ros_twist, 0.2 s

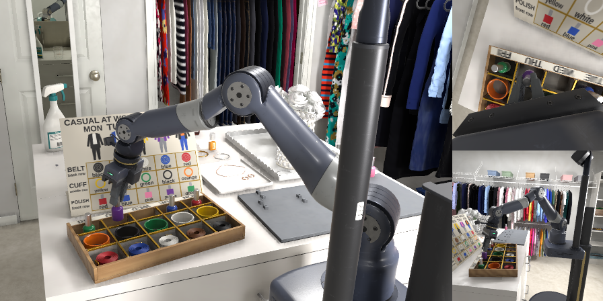R 559 433 1017, 23 19 -95, 65 -76 0, 16. Base. Camera -624 626 1592, 86 -37 -34, -39 -92 3

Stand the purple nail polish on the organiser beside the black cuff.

twist: {linear: {x: 0.000, y: -0.006, z: -0.073}, angular: {x: 0.00, y: 0.00, z: 0.00}}
gripper: {position: 0.000}
cmd_vel: {linear: {x: 0.000, y: 0.000}, angular: {z: 0.00}}
